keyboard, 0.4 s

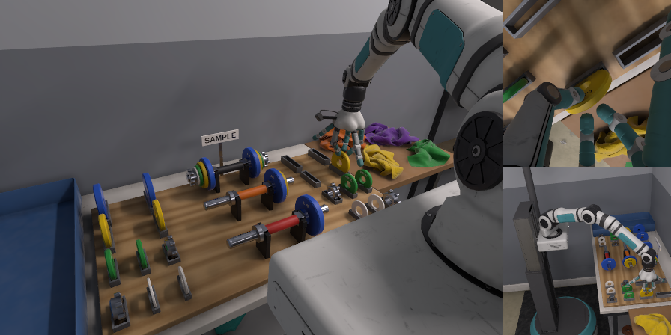R 324 452 909, 0 100 0, 88 0 47, 24, tips 0 -19 147, 111 -36 131, 12 16 147, -12 16 147, -112 -36 130. Base. Camera 561, 1 50 87, 100 -1 0

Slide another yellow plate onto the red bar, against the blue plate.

> f6 x24 thumb 0 6 -1 middle -5 -6 -1 ring 4 -6 -1
